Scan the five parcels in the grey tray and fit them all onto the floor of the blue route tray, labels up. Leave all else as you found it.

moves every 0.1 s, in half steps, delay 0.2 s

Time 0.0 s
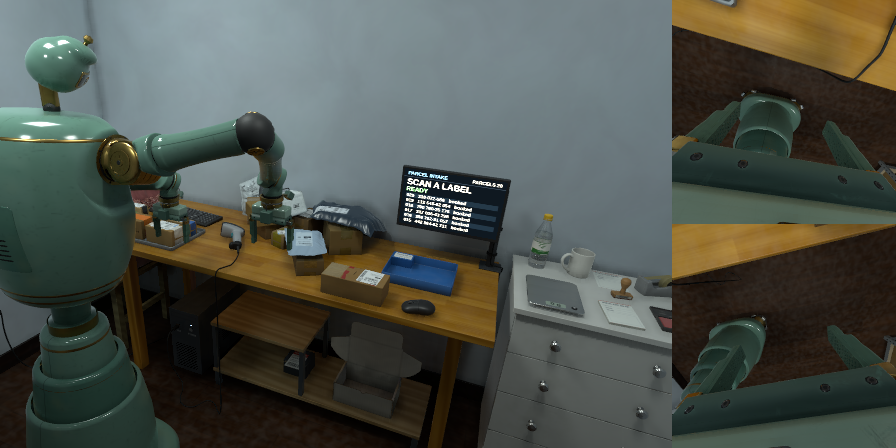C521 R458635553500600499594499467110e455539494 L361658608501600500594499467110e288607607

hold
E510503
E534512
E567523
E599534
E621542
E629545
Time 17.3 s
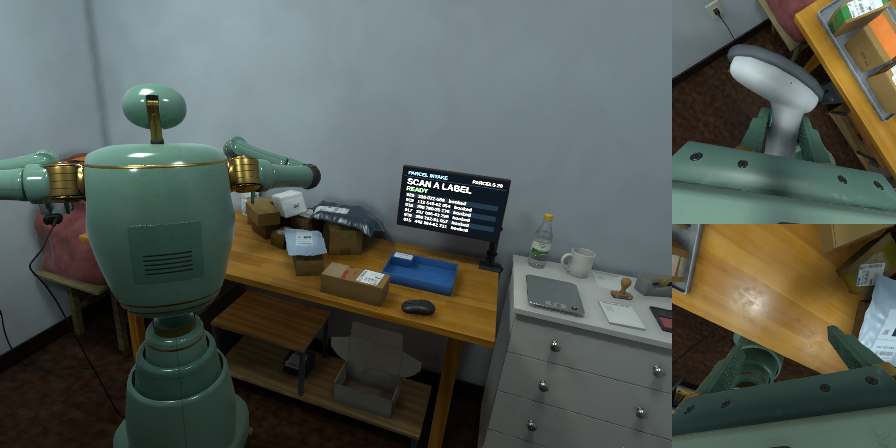C521 R411637649500600500593500537110e480602639 L268636604484590539593500538039e243589518

hold
hold
hold
hold
hold
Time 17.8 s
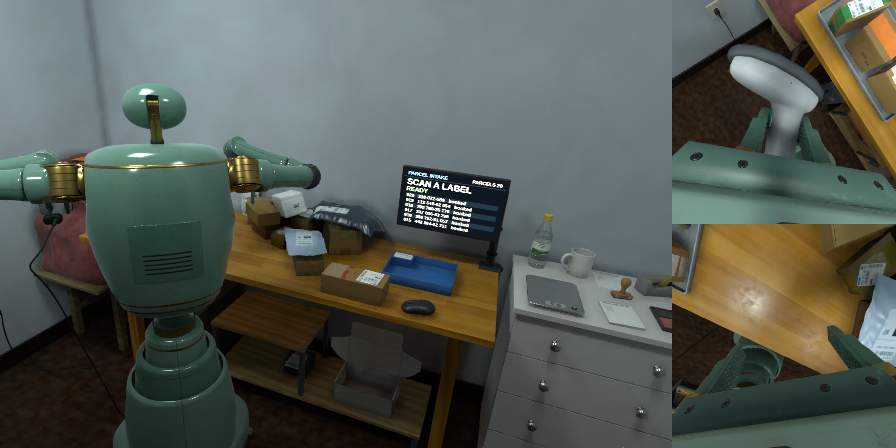C521 R411637649500600500593500537110e480602639 L268636604484590539593500538039e243589518

hold
L506494516504496495500
L512490539510492488500
L522482569518486480500
L530476593526482472500
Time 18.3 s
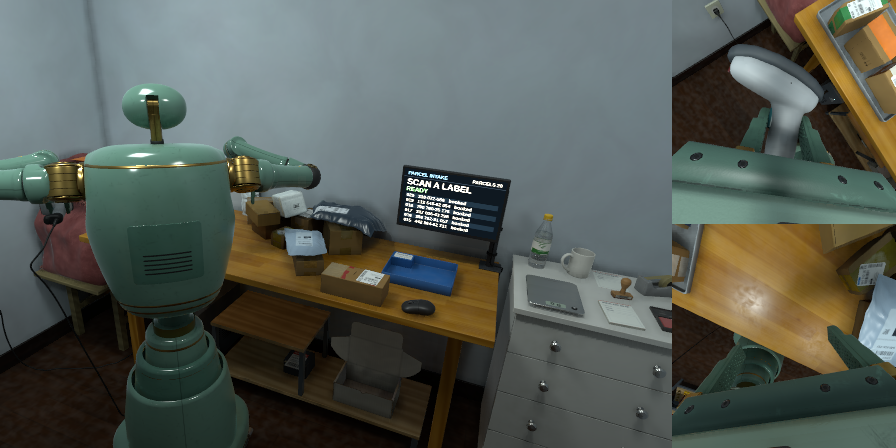C521 R411637649500600500593500537110e480602639 L268636605485590540592498539039e243589519

L533472607529480469500
L533472611530480467500
L535470614532478465500
L535468614532478465500
L533468611532478465500
